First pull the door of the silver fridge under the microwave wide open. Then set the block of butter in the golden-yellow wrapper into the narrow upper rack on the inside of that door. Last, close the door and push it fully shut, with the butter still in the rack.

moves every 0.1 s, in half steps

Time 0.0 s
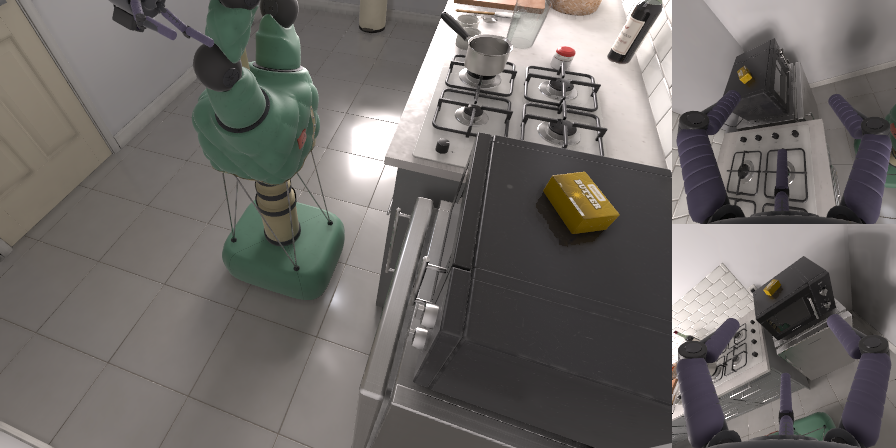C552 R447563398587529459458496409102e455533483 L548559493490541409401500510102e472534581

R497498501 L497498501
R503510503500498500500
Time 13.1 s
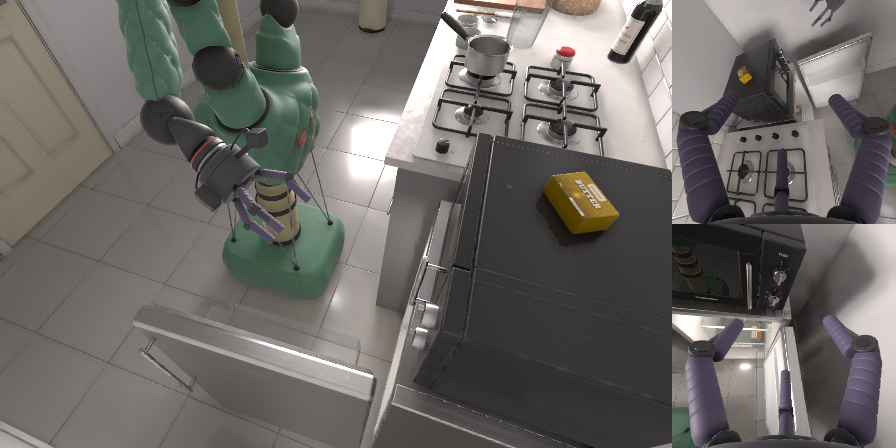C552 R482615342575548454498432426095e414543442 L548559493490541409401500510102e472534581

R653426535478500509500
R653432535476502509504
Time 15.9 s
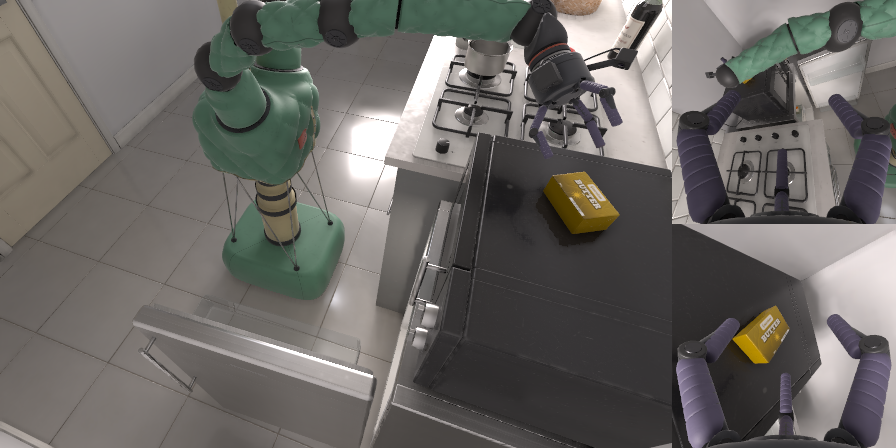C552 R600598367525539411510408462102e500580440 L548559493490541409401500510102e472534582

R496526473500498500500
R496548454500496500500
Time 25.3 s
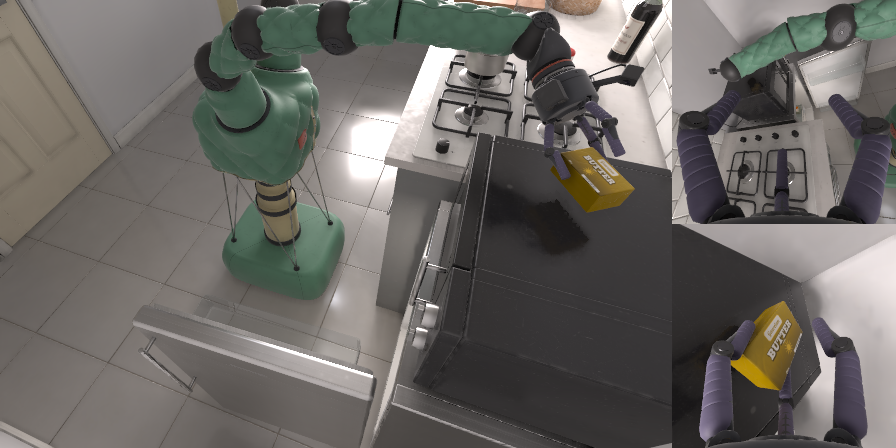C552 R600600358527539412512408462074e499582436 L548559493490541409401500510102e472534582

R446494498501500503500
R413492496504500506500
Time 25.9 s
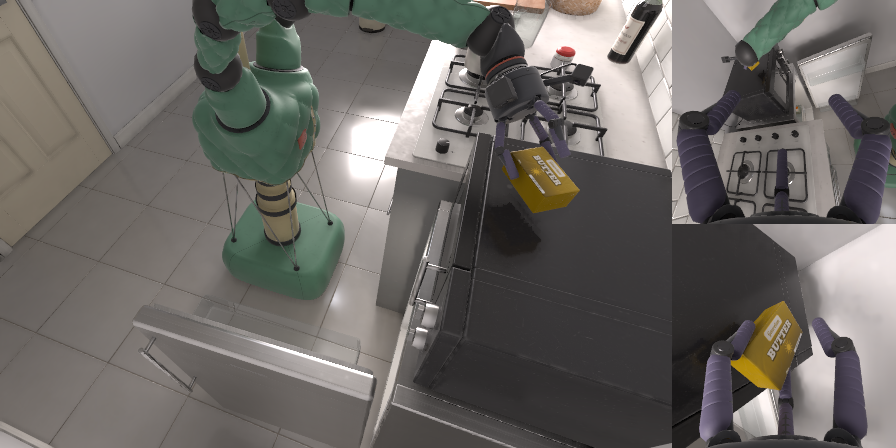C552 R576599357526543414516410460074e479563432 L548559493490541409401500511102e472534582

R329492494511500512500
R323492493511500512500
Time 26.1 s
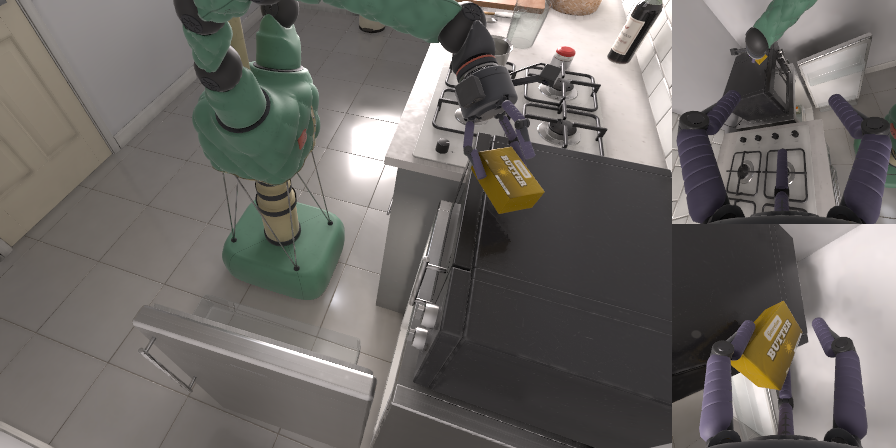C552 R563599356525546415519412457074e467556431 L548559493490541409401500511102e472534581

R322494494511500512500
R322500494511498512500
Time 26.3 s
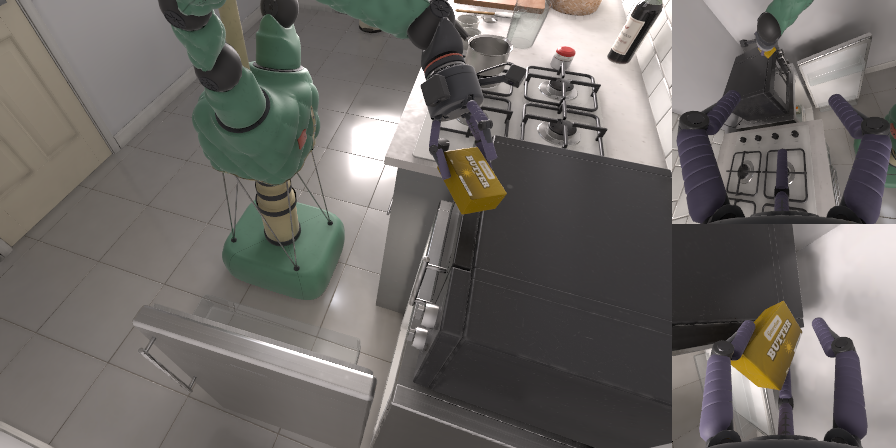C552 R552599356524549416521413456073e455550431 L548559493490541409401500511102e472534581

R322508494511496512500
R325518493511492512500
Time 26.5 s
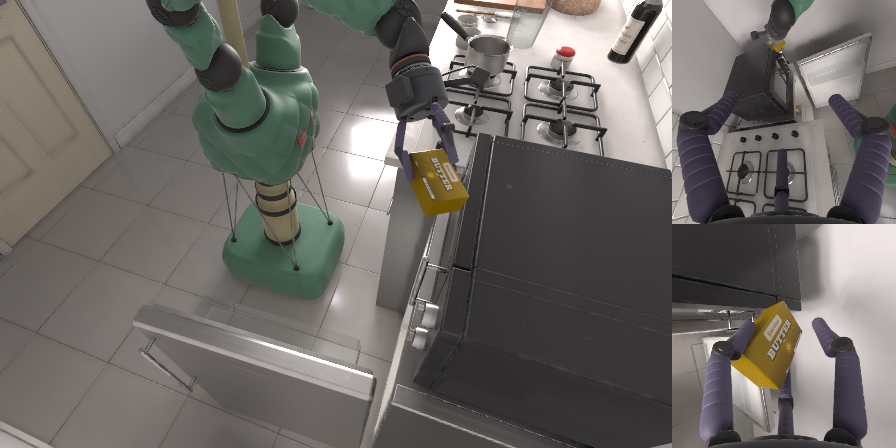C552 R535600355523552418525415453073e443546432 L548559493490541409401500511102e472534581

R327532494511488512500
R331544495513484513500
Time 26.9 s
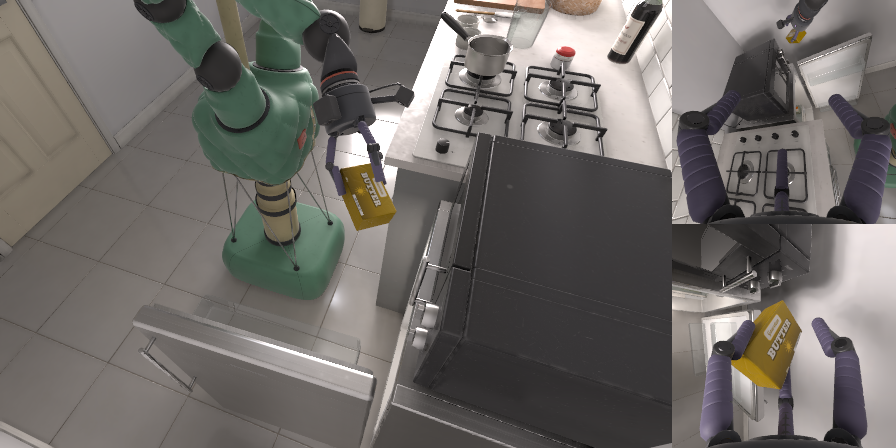C552 R508607354527559424535420451073e421542438 L548559493490541409401500511102e472534581

R349584497511474512500
R359596498509470511500
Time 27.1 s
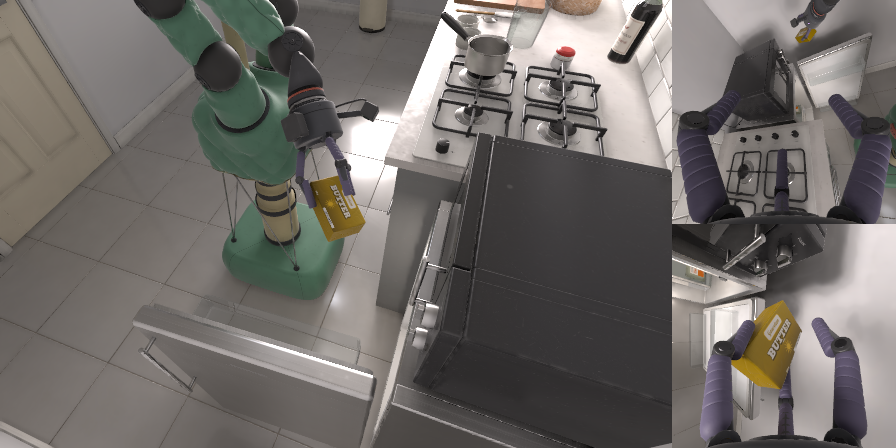C552 R496615353531562428541423452073e414541442 L548559493490541409401500511102e472534581

R367606499508468513500
R373614501508464513500
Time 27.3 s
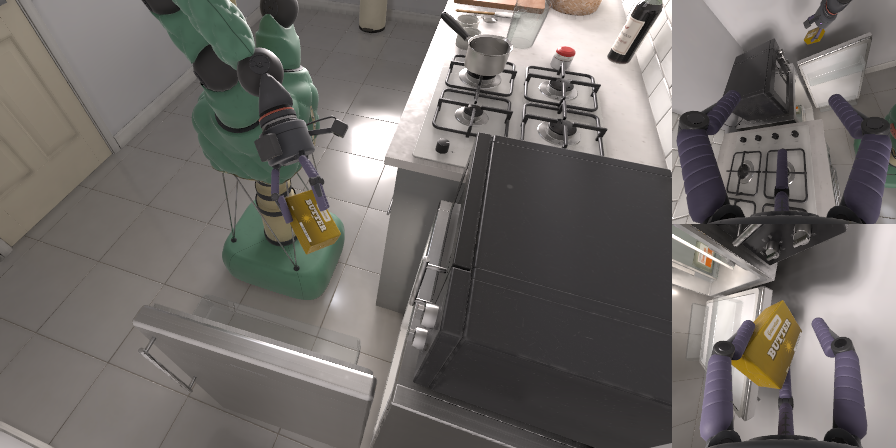C552 R488621353535564431546424453073e411540446 L548559493490541409401500511102e472534581

R379622501508462513500
R381626502508462513500
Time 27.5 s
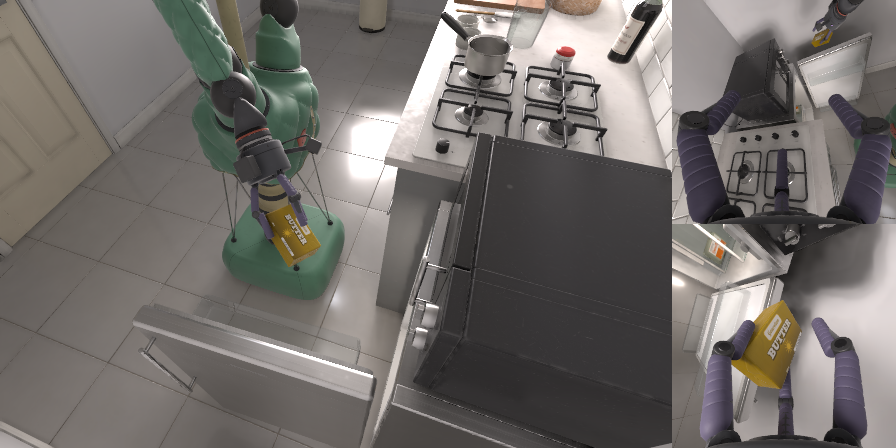C552 R476634352541567438555428458073e411541449 L548559493490541409401500511102e472534581

R383628502506462513500e526548492
R383628502506462513500e525552470
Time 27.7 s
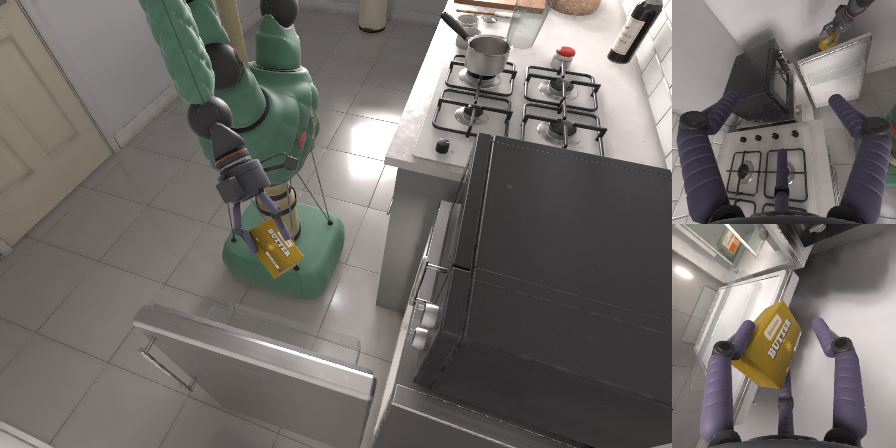C552 R467644352545570444562431463073e413545449 L548559493490541409401500511102e472534581

R386630501504462512500e519554443
R391632499504464512500
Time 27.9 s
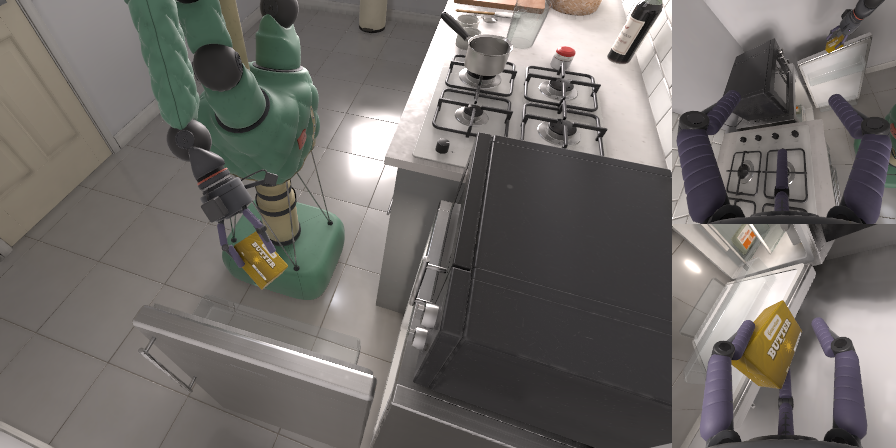C552 R458655352548572450568433470073e415549445 L548559493490541409401500510102e472534581

R398638495502468511500
R413646489503474510500
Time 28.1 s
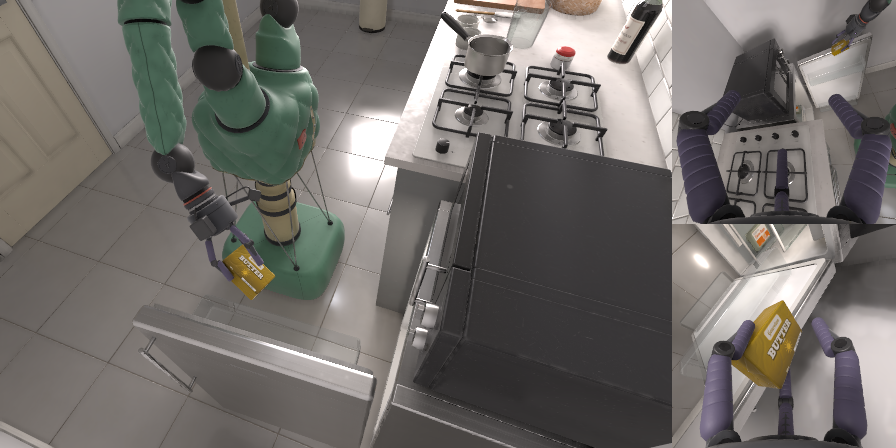C552 R450666351550574455573436475073e415554438 L548559493490541409401500510102e472534581

R434652484502480507500
R452658479501488504500
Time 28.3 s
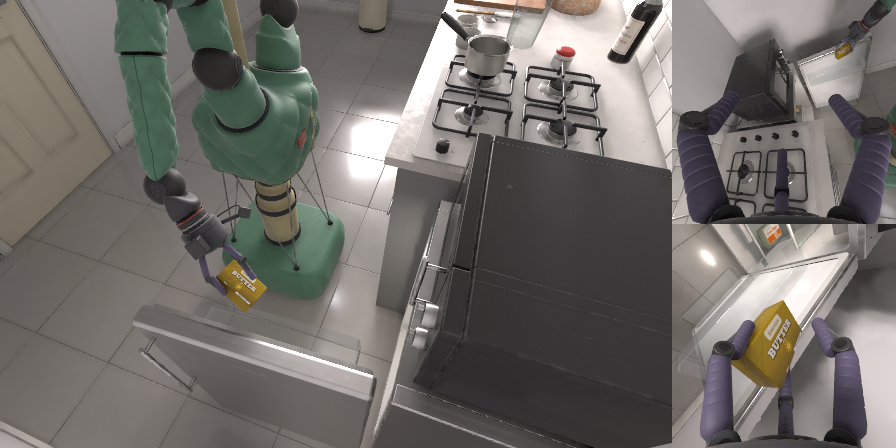C552 R445679350552575459575437479073e414562430 L548559493490541409401500510102e472534581

R470660475
R481652475
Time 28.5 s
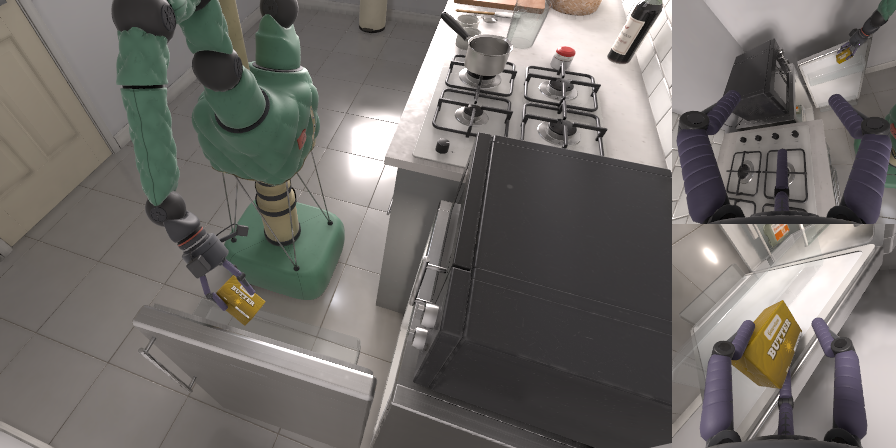C552 R443692347552575460575437481073e413571423 L548559493490541409401500510102e472534581

R490634480
R493612485
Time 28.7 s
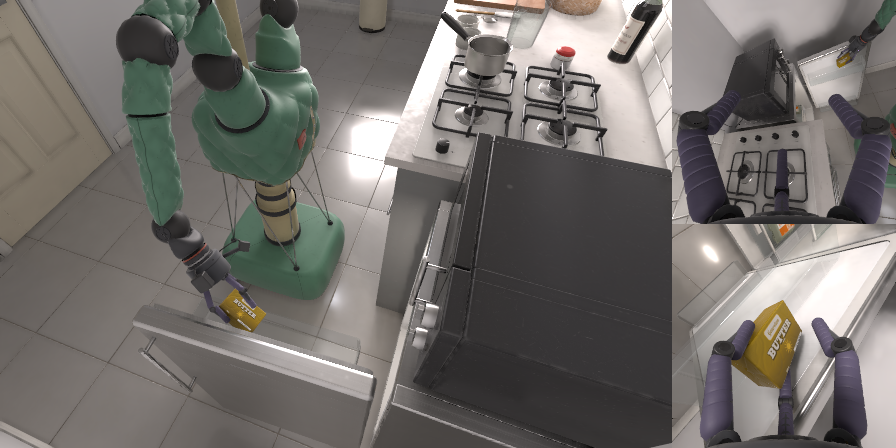C552 R442703345552575460576437481073e413581417 L548559493490541409401500510102e472534581

R495592490
R496576492
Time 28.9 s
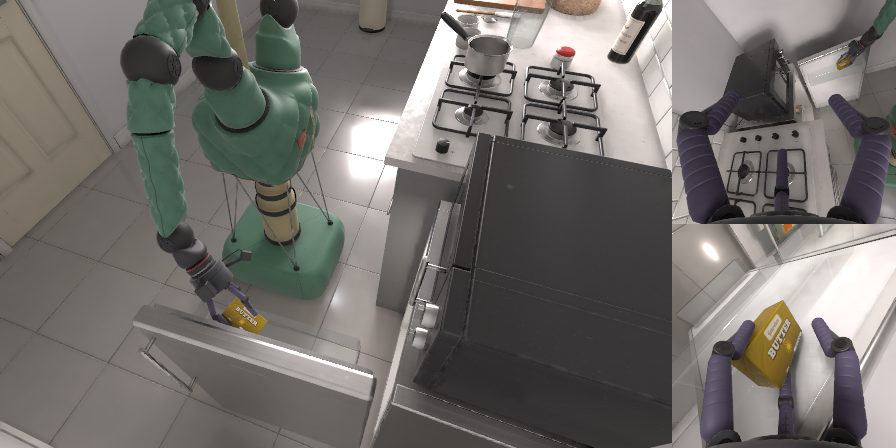C552 R441711344552575460576437481073e412588414 L548559493490541409401500510102e472534581

R496562494
R493552496503502499500
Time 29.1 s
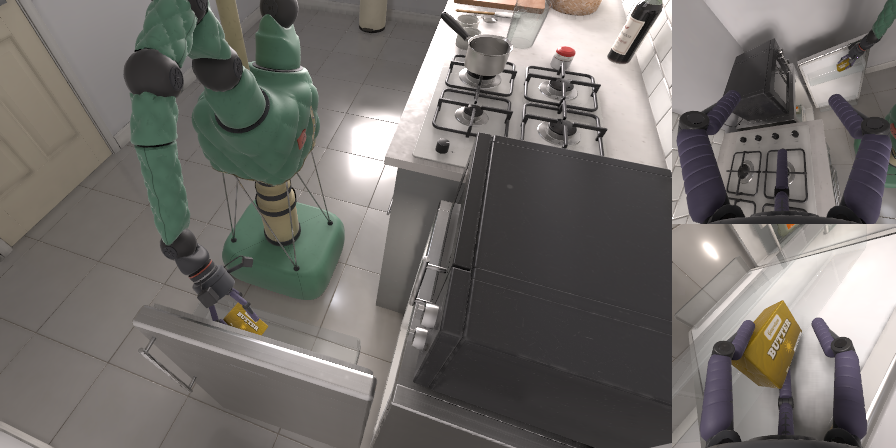C552 R441717344552575460576438480073e412594412 L548559493490541409401500510102e472534581

R487538500505506498500
R482530504508506496500
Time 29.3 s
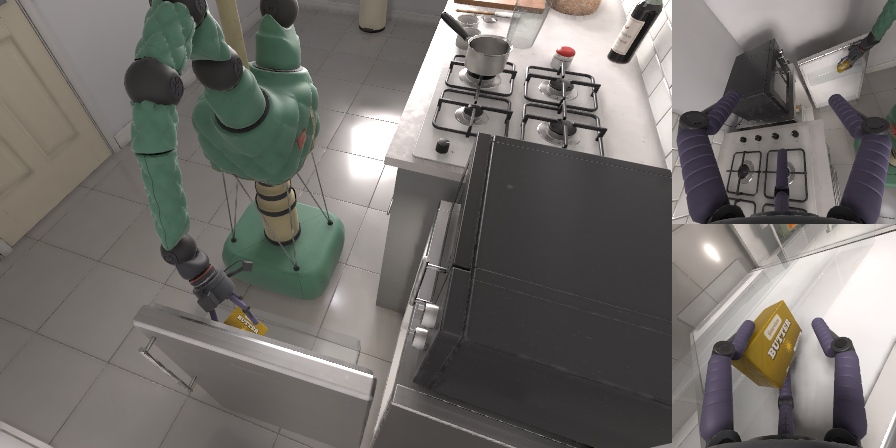C552 R440719343553576461575437478073e411597410 L548559493490541409401500510102e472534581

R477524507507506498500
R475524511504506499510
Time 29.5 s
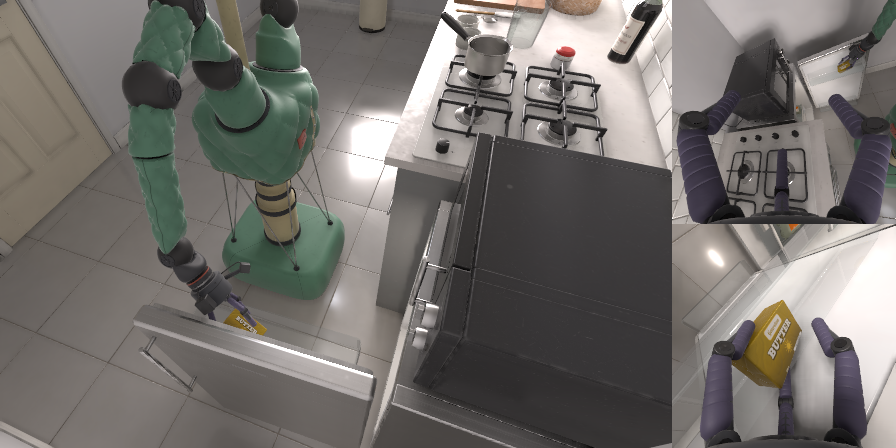C552 R439721343553576463573437475073e411598408 L548559493490541409401500510102e472534581

R482520511501504503505
hold
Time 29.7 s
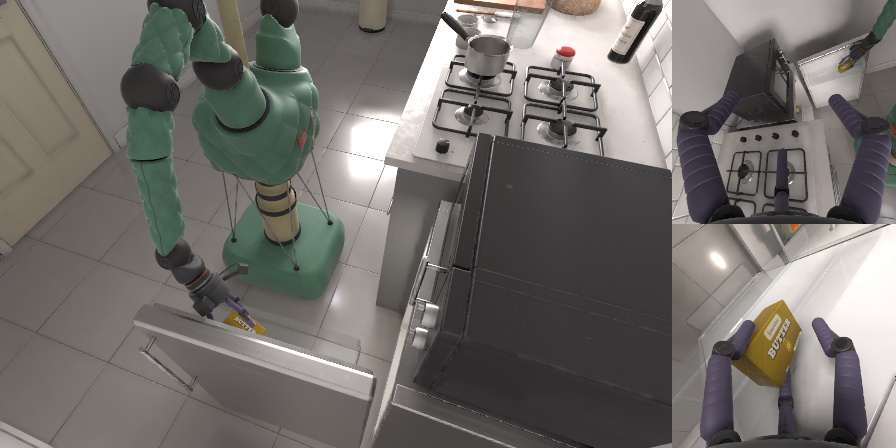C552 R438721343553576464573437474074e410598407 L548559493490541409401500510102e472534581

hold
hold
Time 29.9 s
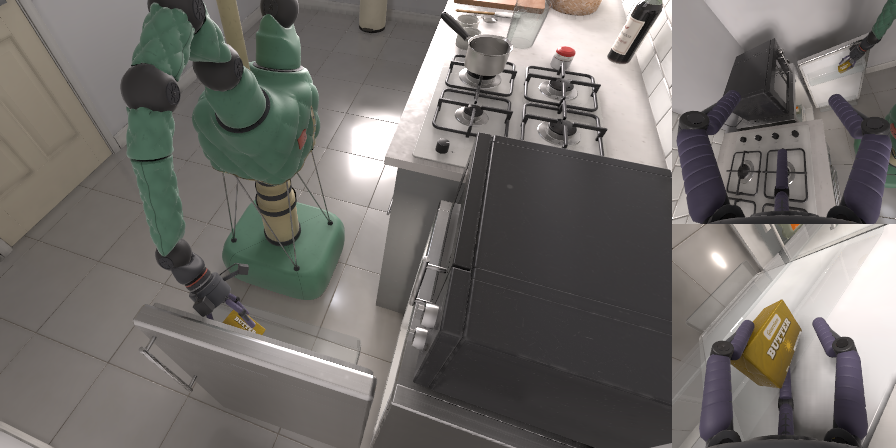C552 R438721343553577464573437474075e410598407 L548559493490541409401500510102e472534581

hold
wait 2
R491500508497500501504
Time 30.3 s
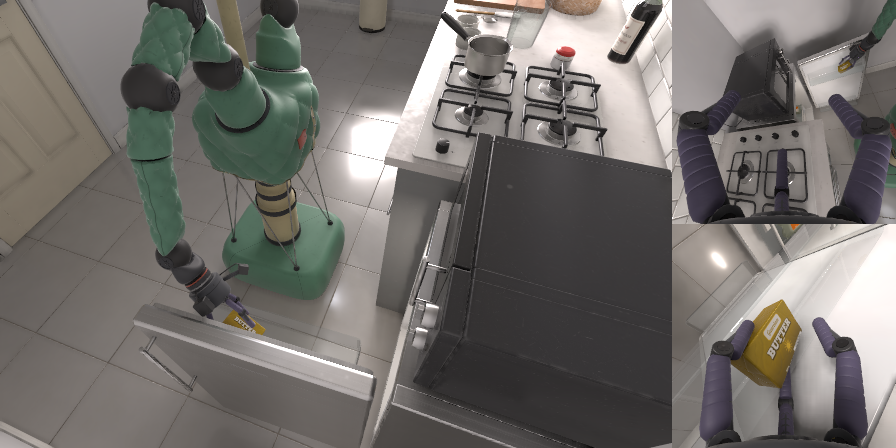C552 R438721343553577464573437474074e410598407 L548559493490541409401500510102e472534581

R492488506497500501505
R489470507
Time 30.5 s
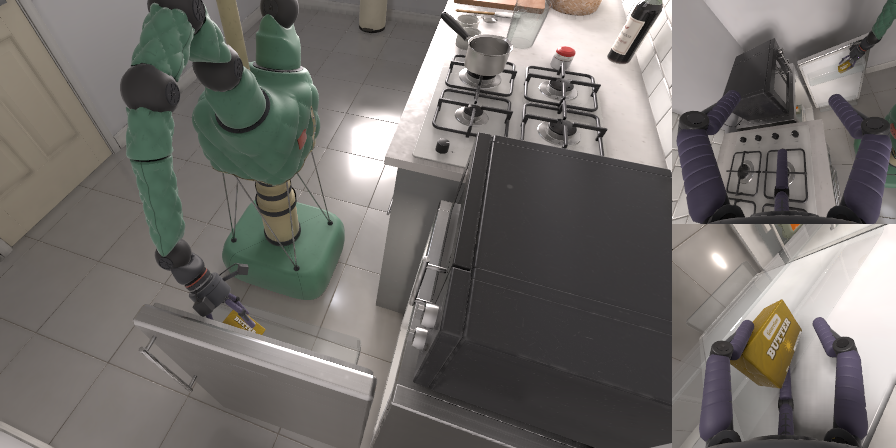C552 R438721343553577464573437473075e410598407 L548559493490541409401500511102e472534581

R484450509499500502500
R479434512
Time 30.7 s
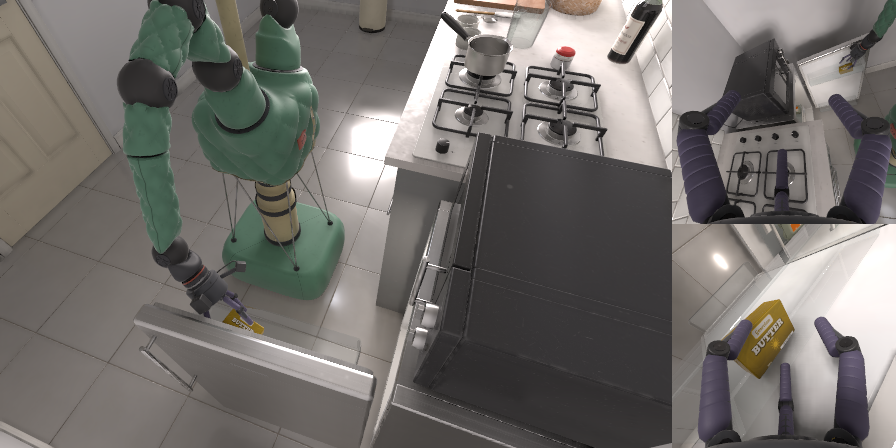C552 R436718344553577464573437473079e409596408 L547559493490541409401500511102e472534581

R482432511
R489458509
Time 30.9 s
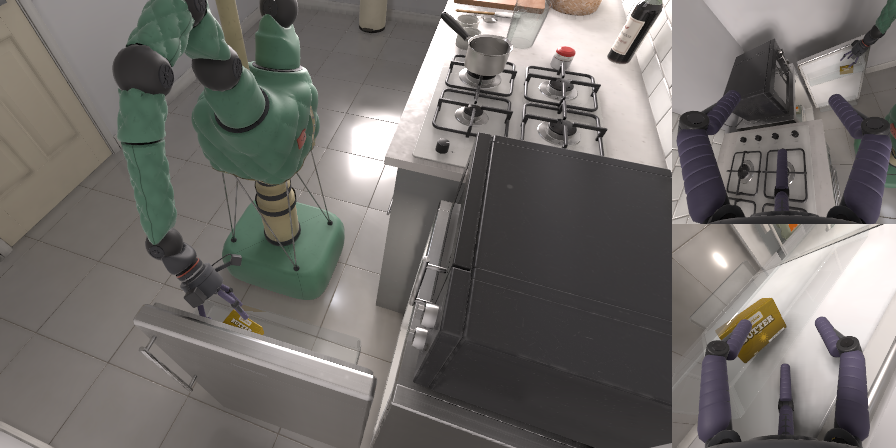C552 R435714345553577464573437473080e409591410 L547559493490541409401500511102e472534581

R494476504500500500500
hold
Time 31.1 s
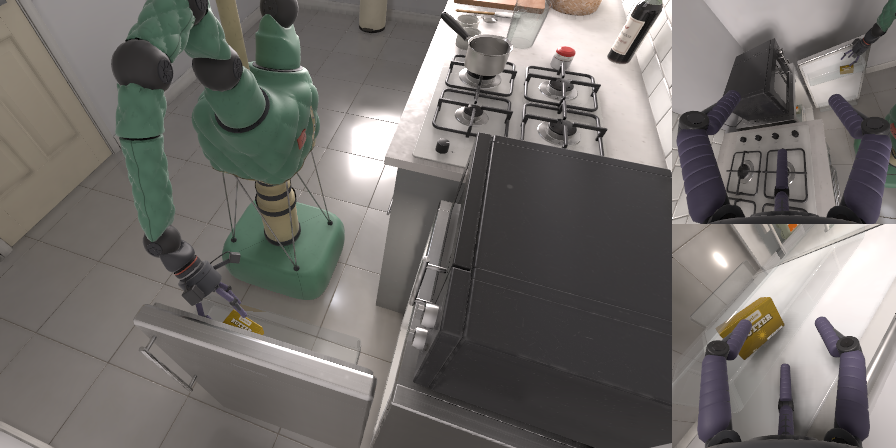C552 R435711345553577464573438474080e409589411 L548559493490541409401500510102e473534581

hold
hold
R499496502
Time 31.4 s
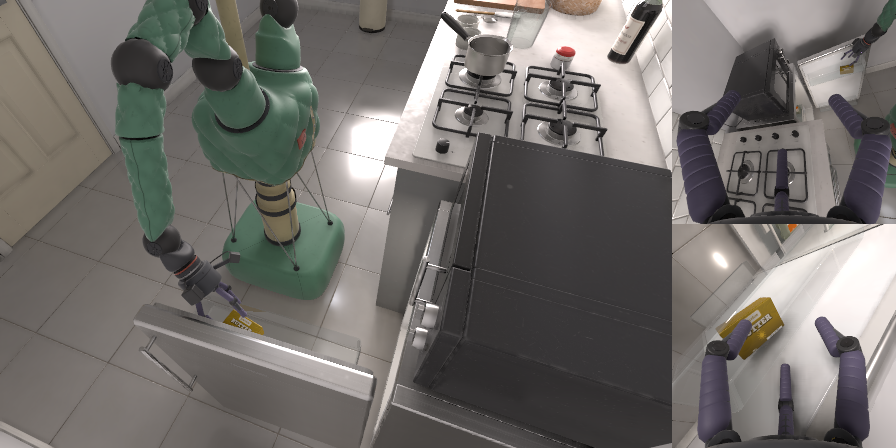C552 R435711345553577464573437473080e409589411 L548559493490541409401500510102e473534581

hold
hold
R499496504
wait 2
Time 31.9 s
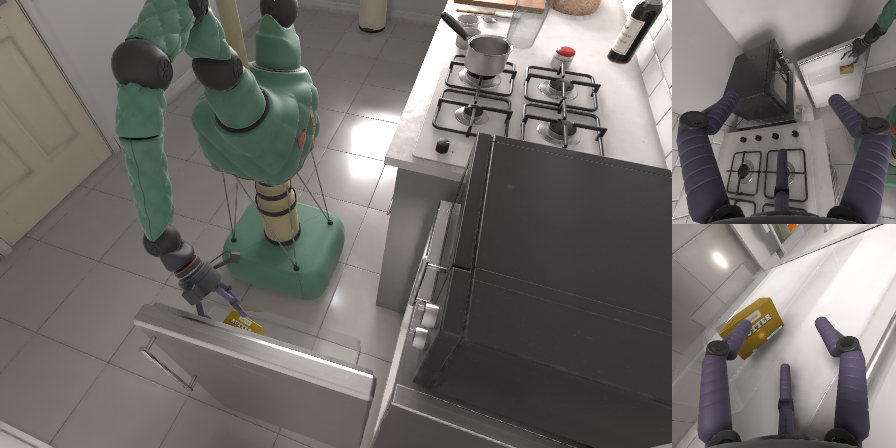C552 R435711345553577464573437473080e409589411 L548559493490541409401500510102e472534581

hold
hold
R498474512498498499497
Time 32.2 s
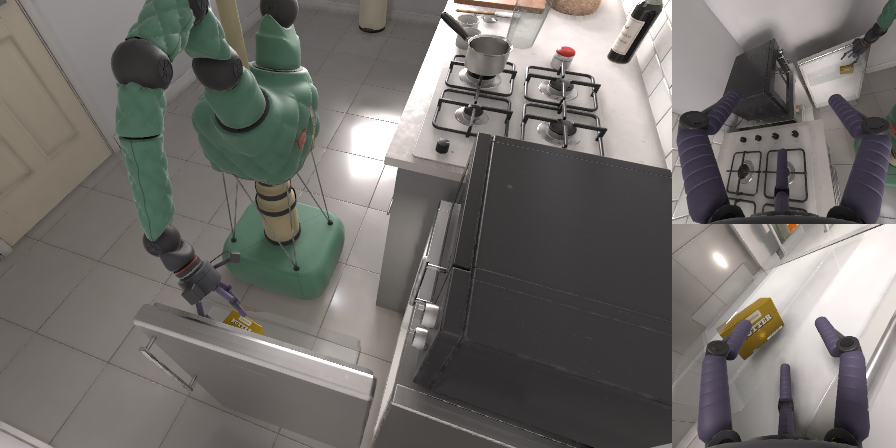C552 R435711345553577464573437473080e409589411 L548559493490541409401500510102e472534581

R497444520498494499500
R498400525497484501487
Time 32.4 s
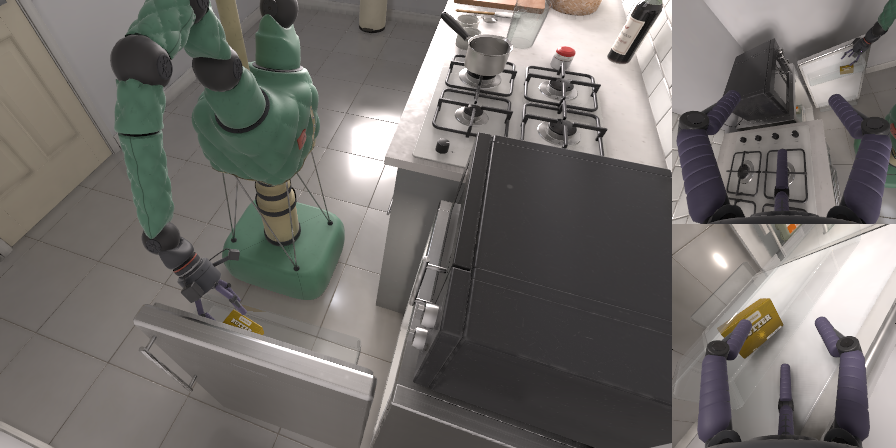C552 R435708346553577464573437474080e409586413 L548559493490541409401500510102e472534581

R499366521497472501474
R497344509495460502500
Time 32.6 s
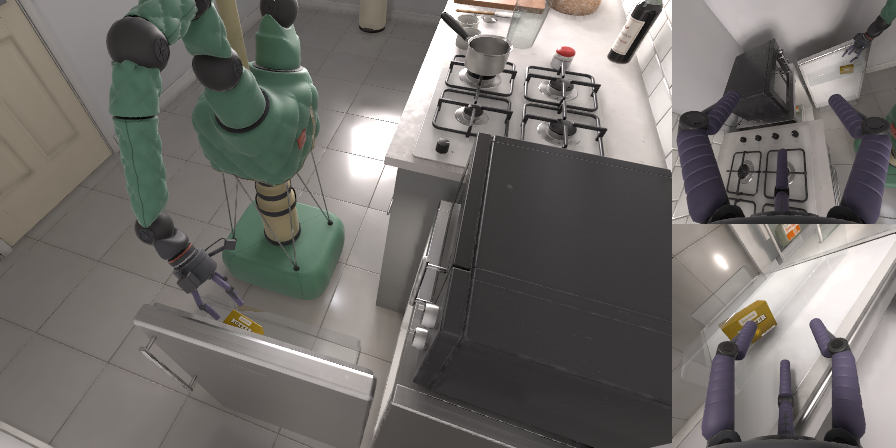C552 R435699348555577466575437479060e409579416 L548559493490541409401500510102e472534581

R487340495495454502478
R463364460495448502500
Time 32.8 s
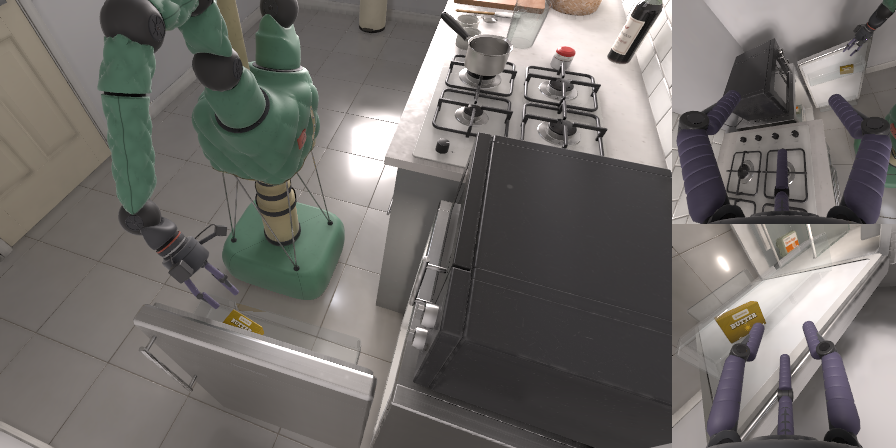C552 R434686348558576471577438490046e409571419 L548559493490541409401500510102e472534581

R438398426495446502481
R418444398495448502500
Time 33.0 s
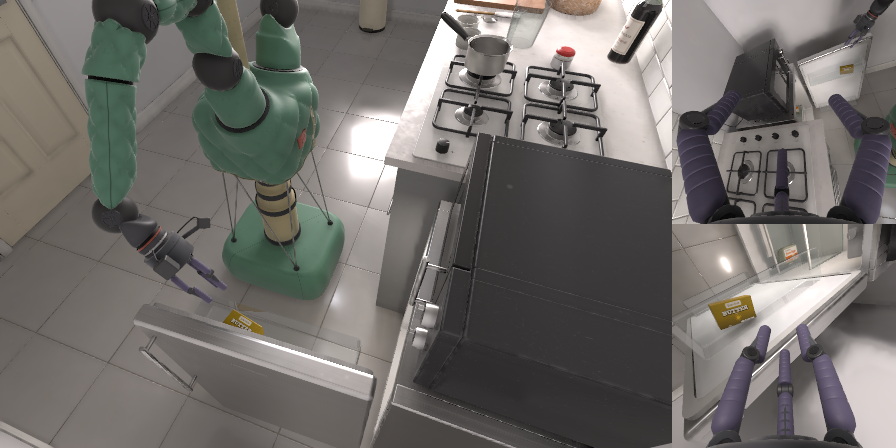C552 R431676343561576479578438502030e408568416 L548559493490541409401500510102e472534581

R412480387495454502486
R415508391496460501500
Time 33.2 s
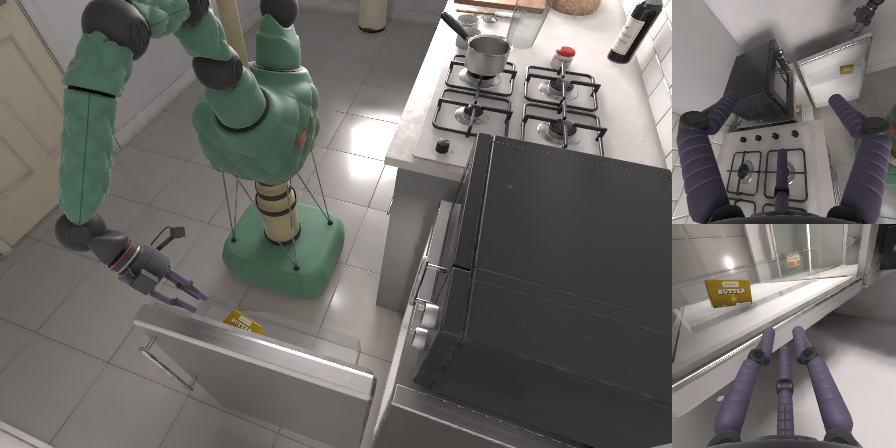C552 R424674334563577486578439514020e404573409 L548559493490541409401500511102e472534581

R422526400496466501500
R430540408496472501500
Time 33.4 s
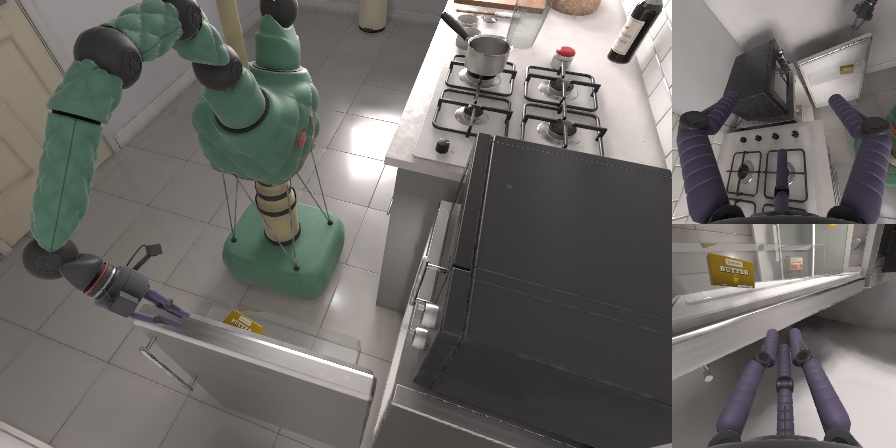C552 R417676325564577492576439522017e401582400 L547559493490541409401500510102e472534581

R446574429496478501500
R463610454496486501500
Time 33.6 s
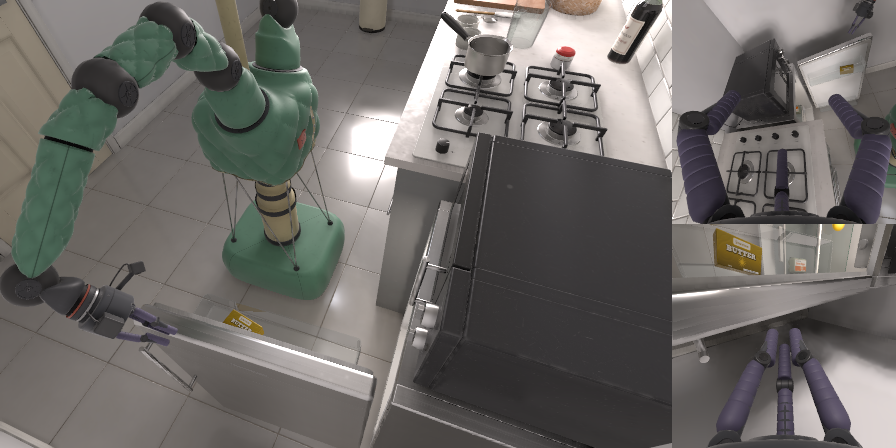C552 R412680318564577496574439528017e398592394 L547559493490541409401500510102e472534581

R485620495497492501500
R502604530498496499497
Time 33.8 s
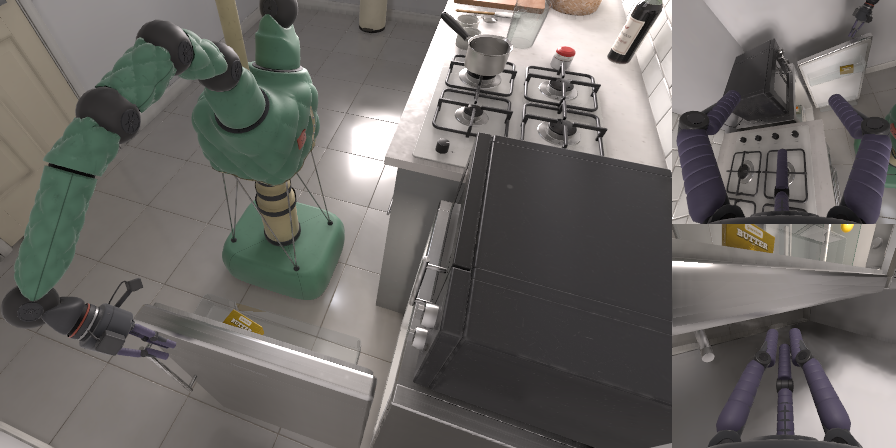C552 R410691316564577498573439531017e396601390 L547559493490541409401500511102e473534581

R514564560
R521532581
